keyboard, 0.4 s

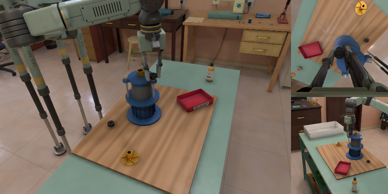R 5 340 618, 0 100 0, -99 0 -15, 27. Base. Camera 572, -4 58 81, 100 6 0

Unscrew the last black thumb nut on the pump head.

> q49 x27
